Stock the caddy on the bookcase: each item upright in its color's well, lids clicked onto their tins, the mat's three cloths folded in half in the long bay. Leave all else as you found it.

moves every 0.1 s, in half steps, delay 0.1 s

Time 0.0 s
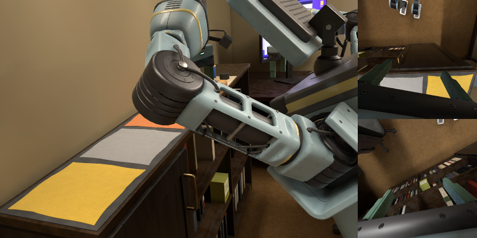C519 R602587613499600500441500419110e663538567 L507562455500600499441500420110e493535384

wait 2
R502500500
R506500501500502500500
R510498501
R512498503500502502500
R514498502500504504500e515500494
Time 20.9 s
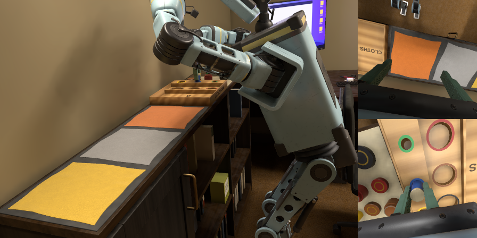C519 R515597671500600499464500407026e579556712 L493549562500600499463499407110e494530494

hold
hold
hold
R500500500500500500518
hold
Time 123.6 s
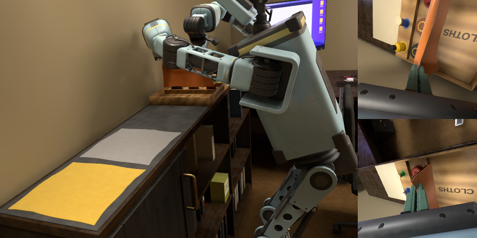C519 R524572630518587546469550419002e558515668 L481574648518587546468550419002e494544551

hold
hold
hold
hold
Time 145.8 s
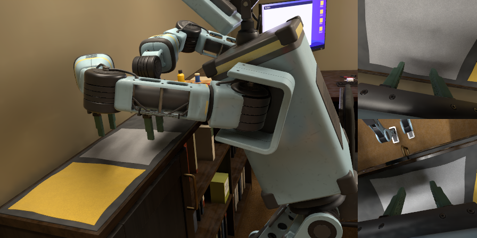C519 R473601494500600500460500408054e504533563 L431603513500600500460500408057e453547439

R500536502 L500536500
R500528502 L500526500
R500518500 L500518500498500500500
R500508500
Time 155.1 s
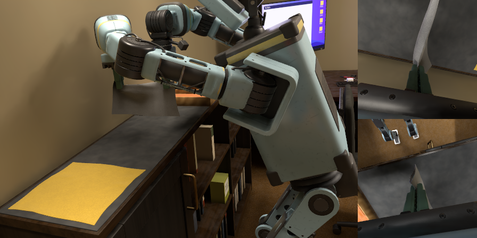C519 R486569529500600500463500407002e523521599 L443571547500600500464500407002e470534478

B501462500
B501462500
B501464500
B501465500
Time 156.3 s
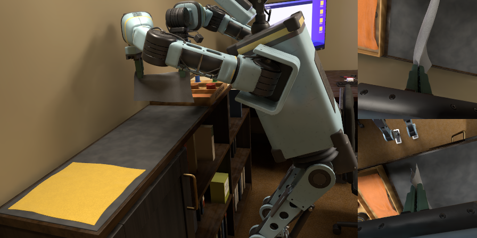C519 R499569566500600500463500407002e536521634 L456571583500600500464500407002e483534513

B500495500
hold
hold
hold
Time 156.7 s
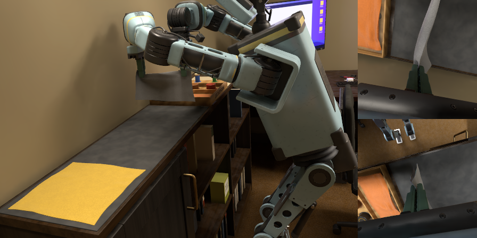C519 R500569567500600500463500407002e536521635 L457571585500600500464500407002e483534514

hold
hold
hold
hold
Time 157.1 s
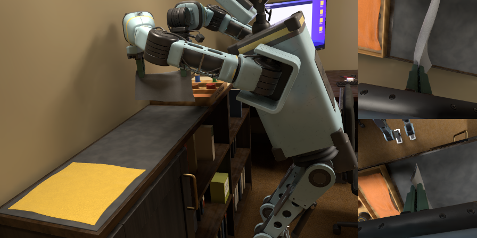C519 R500569567500600500463500407002e536521635 L457571585500600500464500407002e483534514

hold
hold
hold
R505500511504500498500 L505500511504500500500
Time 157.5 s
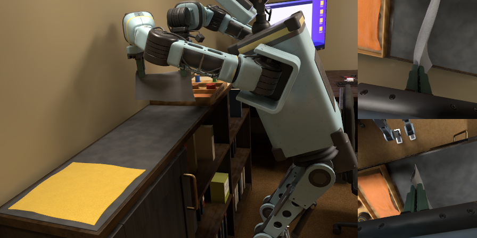C519 R500569567500600500463500407002e536521635 L457571585500600500464500407002e483534514

R511500527508500497500 L509500527508500497500
R517500544512500497500 L517500544512500497500
R521500558513500494500 L521500558513500494500
R524500564515500492500 L524500564515500494500
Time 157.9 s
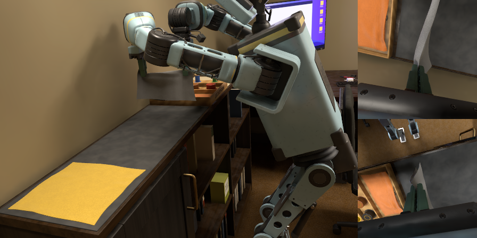C519 R503569574502600506463507407002e537520640 L459571591503600506464507407002e483535518

R526502563517500492500e514488531 L524502564517500494500
R526500563519500492500e515486528 L524502564519500494500
R526500563519500492500e515488528 L524500564519500494500
R526500565517500494500 L524500566517500494500
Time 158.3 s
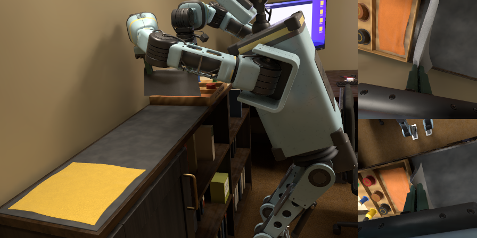C519 R508569587508598519464520409002e540518646 L465571605508598519465520409002e483537524

R526500565517500494500 L524500566517500494500
R526498565517500492500 L526498565517500494500e505506526
R524500566517500492500 L524500566519500494500e505504526
R524498564517500494500e529474523 L524500566519500494500e503510530
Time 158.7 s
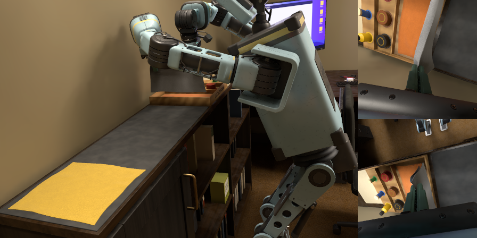C519 R514569602512594531466533412002e544517654 L471571619512594531466533412002e484539531

R526498563517500494500e532468516 L524500564517500494500
R526496563517500492500e527480523 L524496564518500496500
R526502565517500492500e519494528 L524502564517498494500
R524500564517498494500 L524500566517498494500
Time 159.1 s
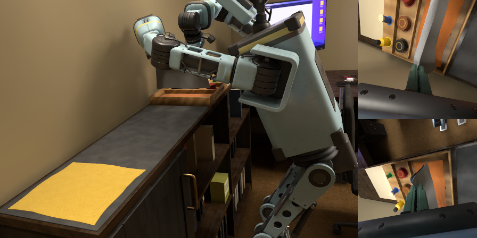C519 R519569616517589542468546417002e550512659 L476571633517589543468546417002e486542538

R523500562517500494500 L524502564517500494500
R526502563517500492500e523492525 L524502564517500494500
R524502564517500494500e532480518 L524504564517500494500
R523504562515500494500e532482516 L522502564516500496500
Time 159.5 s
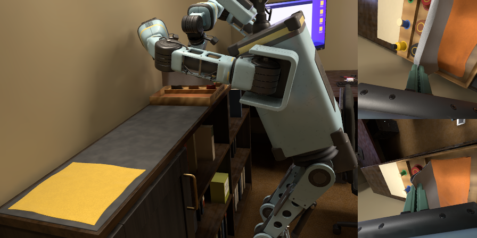C519 R525570629521582553471557423002e556510664 L481571647521582553471557423002e488546546

R523504562515500494500 L521504562516500496500
R523504560513500494500 L521504560516500496500
R520502552513500494500 L518504554514500496500
R517502538509500495500 L513504541510500497500
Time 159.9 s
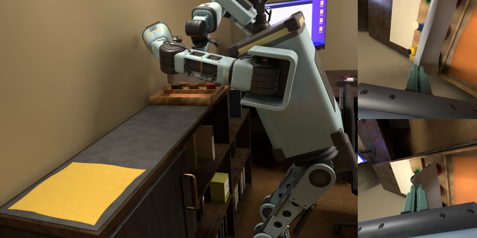C519 R530571642524575561473566430002e560510670 L487572660524575562473566430002e492550554

R511502527508500497500 L509502525508498497500
L503500512
R502500502
hold
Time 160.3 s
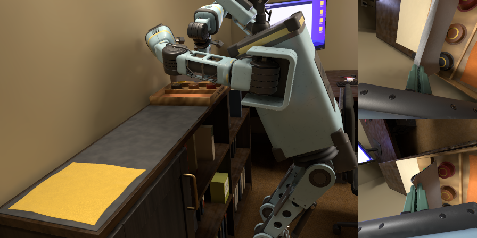C519 R531571647525572565474569433002e562511672 L488572665525572565474569433002e493551556

R500500500
hold
hold
hold
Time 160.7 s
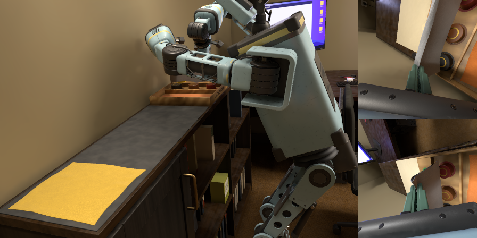C519 R531571647525572565474569433002e562511672 L488572665525572565474569433002e493551556

hold
hold
hold
hold
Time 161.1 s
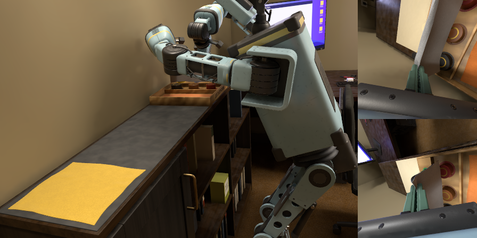C519 R531571647525572565474569433002e562511672 L488572665525572565474569433002e493551556

hold
hold
hold
hold
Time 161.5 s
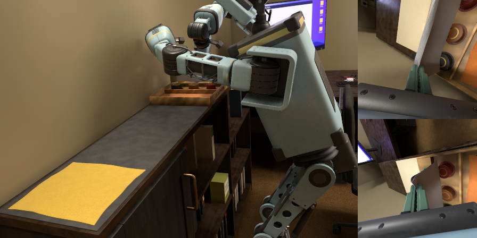C519 R531571647525572565474569433002e562511672 L488572665525572565474569433002e493551556

hold
hold
hold
hold
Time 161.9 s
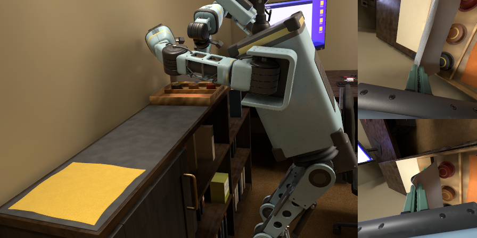C519 R531571647525572565474569433002e562511672 L488572665525572565474569433002e493551556

hold
hold
hold
hold
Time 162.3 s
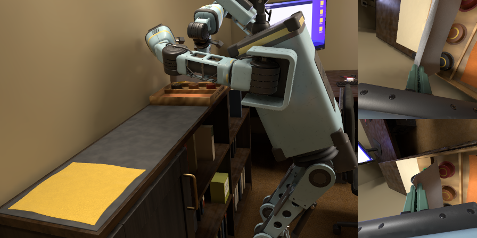C519 R531571647525572565474569433002e562511672 L488572665525572565474569433002e493551556

hold
R500504498 L498506498
R500512496 L498512496
R497520494 L497520494e493506489
R497526490 L495526493500502500500e492508487
R494526485 L494526487
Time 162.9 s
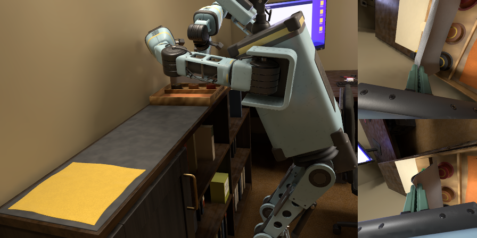C519 R531574646525572565474569433002e559511671 L488575664525572565474569433002e492552554

R494526481 L492526481
R491518477 L489516477
R491514475498502500500 L489516473498500500500
R491512473 L489514473
